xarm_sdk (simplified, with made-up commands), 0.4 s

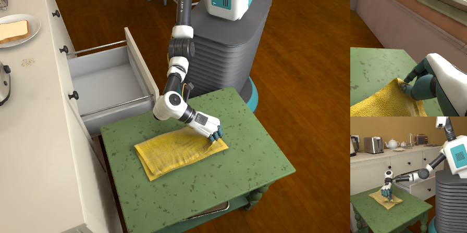R 575 201 596, -19 37 -91, 1 93 38, 0, tips 16 38 125, 16 55 126, 6 44 69, -10 41 61, -22 41 55. Camera 1096 311 1383, -53 -29 -80, -48 88 0
arm.set_servo_cartesian([574.7, 200.8, 596.2, 157.3, -10.2, -176.5])
arm.set_gripper_position(0)
arm.move_thumb(15.9, 37.7, 124.9)
arm.move_index(16.0, 55.1, 126.4)
arm.move_middle(6.2, 43.9, 68.6)
arm.move_ring(-10.3, 41.0, 60.8)
arm.move_little(-21.8, 40.5, 55.4)

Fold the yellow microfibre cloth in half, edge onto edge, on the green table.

arm.set_servo_cartesian([578.4, 210.8, 564.2, 160.0, -9.7, -175.2])
arm.set_gripper_position(2)
arm.move_thumb(15.3, 44.8, 123.3)
arm.move_index(17.3, 46.8, 124.1)
arm.move_middle(6.1, 43.9, 68.5)
arm.move_ring(-10.5, 41.3, 60.6)
arm.move_little(-21.4, 40.5, 55.3)
